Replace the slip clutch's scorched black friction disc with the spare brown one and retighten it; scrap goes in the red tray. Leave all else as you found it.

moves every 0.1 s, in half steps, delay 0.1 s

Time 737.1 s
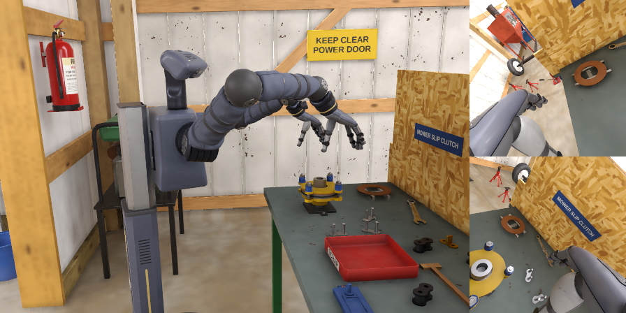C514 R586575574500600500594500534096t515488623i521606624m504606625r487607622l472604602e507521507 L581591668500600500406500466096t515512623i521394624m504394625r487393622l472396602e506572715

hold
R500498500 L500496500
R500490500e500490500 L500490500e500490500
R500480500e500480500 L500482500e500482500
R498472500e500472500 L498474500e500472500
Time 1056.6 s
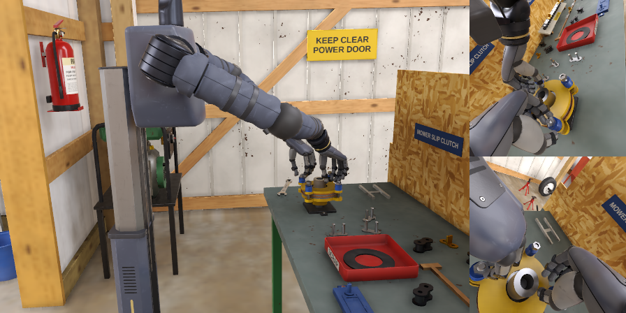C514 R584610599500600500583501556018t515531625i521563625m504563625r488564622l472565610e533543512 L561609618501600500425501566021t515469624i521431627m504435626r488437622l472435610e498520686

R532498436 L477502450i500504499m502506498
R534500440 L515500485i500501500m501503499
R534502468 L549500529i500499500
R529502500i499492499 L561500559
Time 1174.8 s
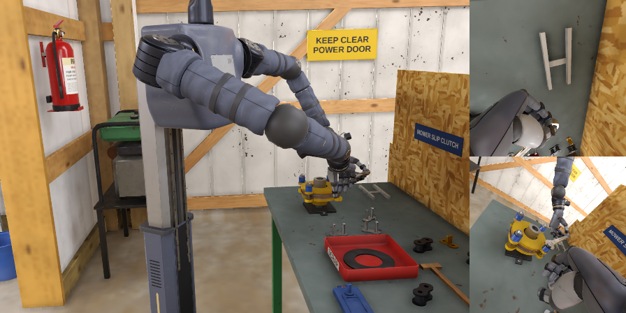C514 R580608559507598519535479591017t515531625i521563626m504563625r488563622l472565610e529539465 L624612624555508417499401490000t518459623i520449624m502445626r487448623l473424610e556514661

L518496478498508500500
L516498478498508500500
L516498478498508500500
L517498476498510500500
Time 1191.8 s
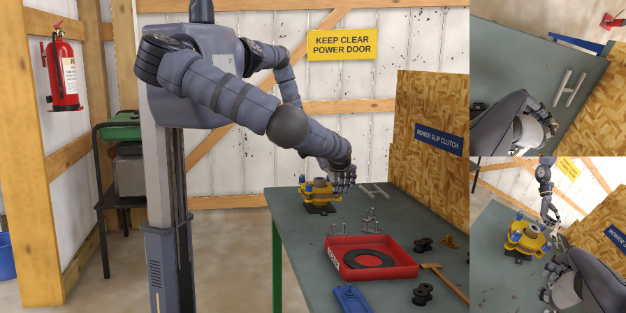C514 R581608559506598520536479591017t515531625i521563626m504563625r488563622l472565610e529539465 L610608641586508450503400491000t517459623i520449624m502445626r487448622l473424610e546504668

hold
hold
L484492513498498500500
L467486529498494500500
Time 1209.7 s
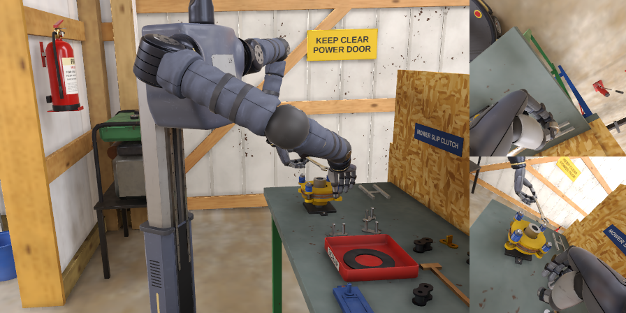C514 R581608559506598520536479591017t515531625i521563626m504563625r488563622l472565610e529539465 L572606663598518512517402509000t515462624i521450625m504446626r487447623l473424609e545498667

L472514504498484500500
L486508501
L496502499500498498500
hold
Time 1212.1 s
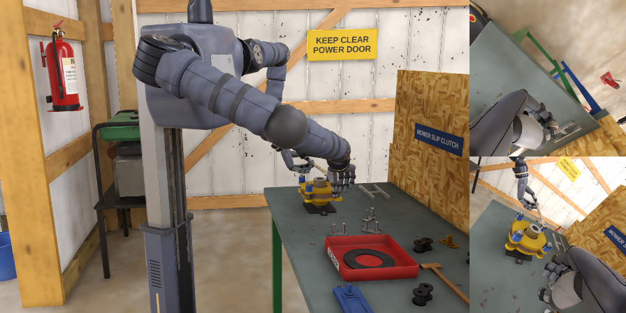C514 R580608559507598520535479591017t515531625i521563626m504563625r488563622l472565610e529539465 L579612664599517498517402508000t515462624i521449625m504445626r487447624l473424609e546501667

hold
hold
L523500501500502500500
L527498503500504500500
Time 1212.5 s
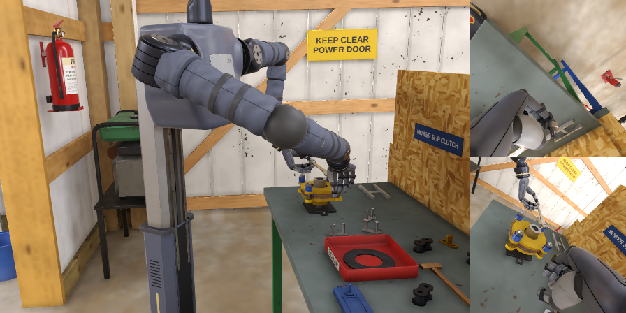C514 R580608559507598520535479591017t515531625i521563626m504563625r488563622l472565610e529539465 L579612664599517497517402508000t515462624i521449625m504445626r487447624l473424609e546501667

L531498502500506500500
L533498503500506498500
L535500503500508498500
L535500503500508500500
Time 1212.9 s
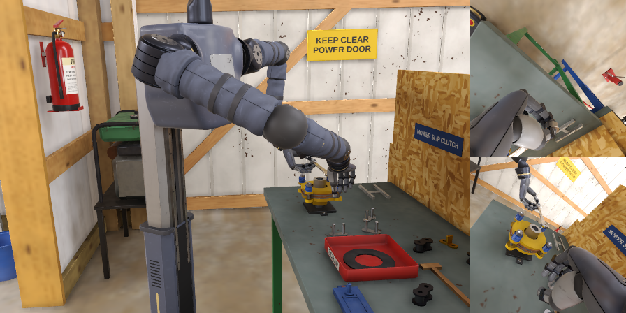C514 R580608559507598520535479591017t515531625i521563626m504563625r488563622l472565610e529539465 L581612664598517494518402507000t515462624i521449625m504445626r487447624l473424609e546501667

L533498503500506500500
R504502501 L535498501498506498500
L535498501498508498500
L537500500500508498500
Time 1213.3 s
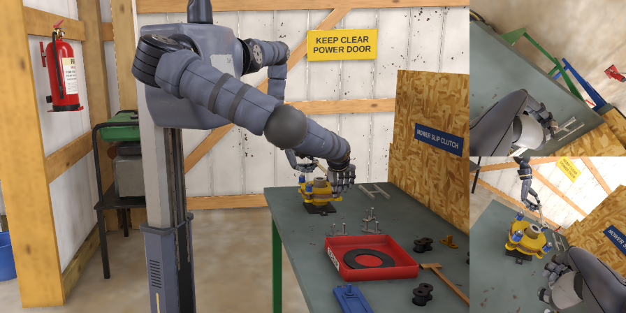C514 R580608559507598520535479591017t515531625i521563626m504563625r488563622l472565610e529539465 L583612664598518489518402506000t515462624i521449625m504445626r487447624l473424609e546500667

R506502501 L537498500500508498500
L541498500500508498500
L547498498500508498500
L508504500498500500500
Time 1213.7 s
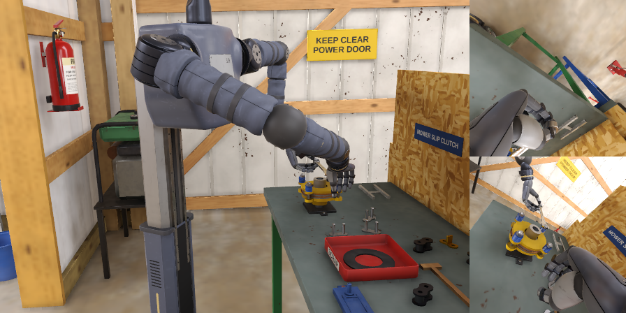C514 R579608559507598520535479591017t515531625i521563626m504563625r488563622l472565610e529539465 L584612664597517483519402505000t515461624i521448625m504445626r487446624l473424609e546501667

hold
L515504501500498502500
L514498499
L512496500r501506497
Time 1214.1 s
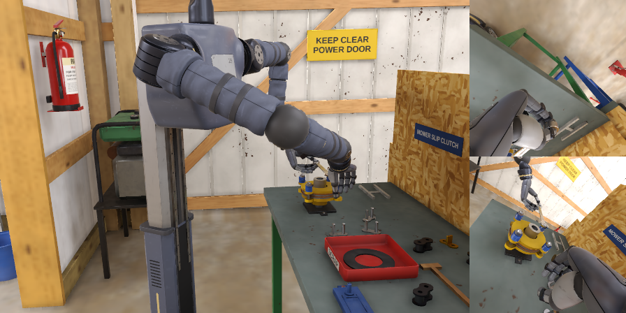C514 R581608559507598520536479591017t515531625i521563626m504563625r488563622l472565610e529539465 L583613664597518483519402505000t515462624i521449625m504445626r487447623l473424609e546501667

R500500502
L516500501
L524500499
L533496499498498498500
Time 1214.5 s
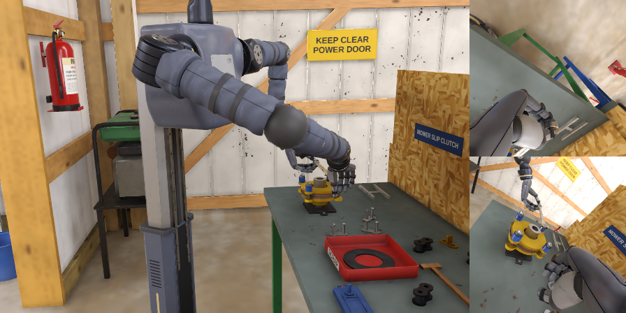C514 R580608559507598520536479591017t515531625i521563626m504563625r488563622l472565610e529539465 L583613664597518483519402505000t515462624i521449625m504445626r487447623l473424609e546501667

L535494499
L533496499500498498500
R508504498 L533498499
hold
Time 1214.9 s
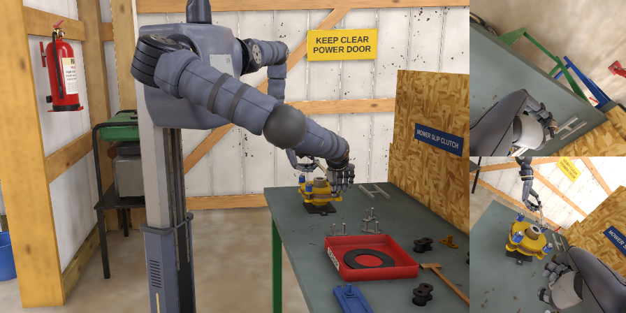C514 R579608559507598520535479591017t515531625i521563626m504563625r488563622l472565610e529539465 L584612664597518484519402506000t514461624i521449625m504445626r487447623l473424609e546500667

hold
L524498497500494498500
L516498497500488498500
L507500494500486498500
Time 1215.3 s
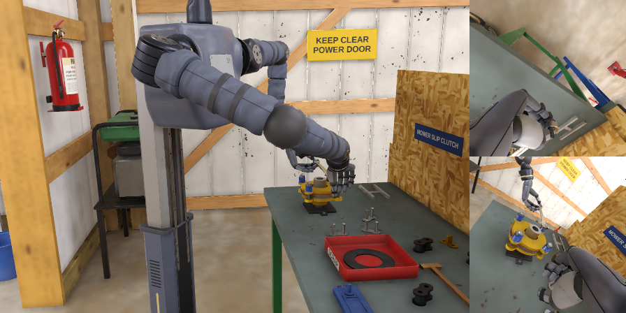C514 R580608559507598520535479591017t515531625i521563626m504563625r488563622l472565610e529539465 L584612664597518486519402506000t515461624i521448625m504445626r487447623l473424609e546500667

L499500496500486498500
L496500499498490500500
R500500500 L491498506498492500500
L490496519
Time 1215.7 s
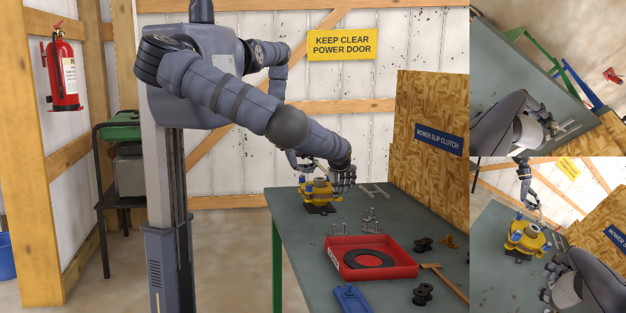C514 R581608559506598520536479591017t515531625i521563626m504563625r488563622l472565610e529539465 L583612664598517494518402508000t514462624i521449625m504445626r487447623l473424609e547501667

R500500502 L488494531500496500500
L489484533
R499500504 L492476528
L495482513
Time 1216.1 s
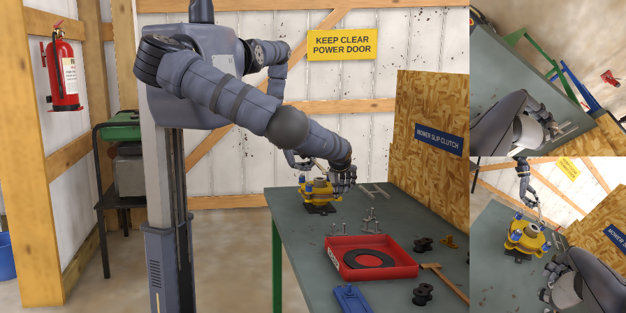C514 R581608559507598520536479591017t515531625i521563626m504563625r488563622l472565610e529539465 L580611669598517496518402508000t514462624i521450625m504446626r487447623l473424609e546499667

L498492500
hold
hold
R500500498 L489492496496496501500
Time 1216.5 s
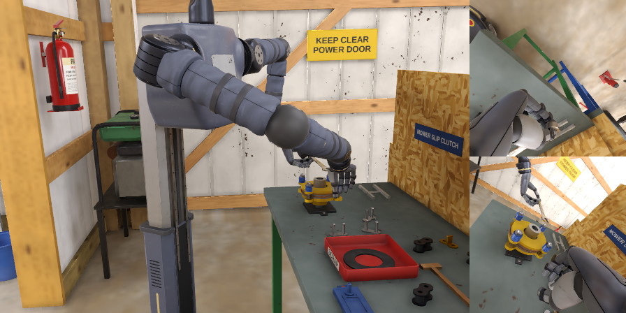C514 R580608559506598520535479591017t515531625i521563626m504563625r488563622l472565610e529539465 L580608671598517497518402508000t514462624i521450625m504446626r487447623l473424609e546497667

L474488493494492501500
L470500494496492501500
R500498498 L476512493498494500500
L487512495500496500500
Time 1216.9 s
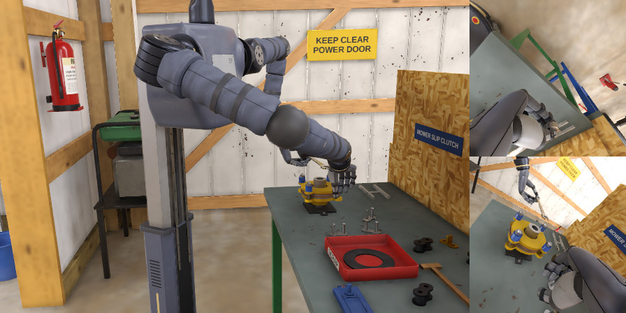C514 R580608559506598520535479591017t515531625i521563626m504563625r488563622l472565610e529539465 L576607670598518501518402511000t514462624i521450625m504446626r487447623l473424609e545496667

L496504499500498500500
hold
hold
L505510493
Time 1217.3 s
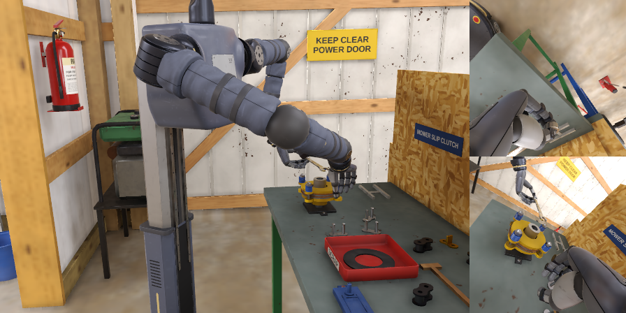C514 R581608559506598520536479591017t515531625i521563626m504563625r488563622l472565610e529539465 L574609669598518503518402511000t514462624i521450625m504446626r487447623l473424609e546498667

L511520485498502498500
L512516481
L512506479
L510500478500500500500
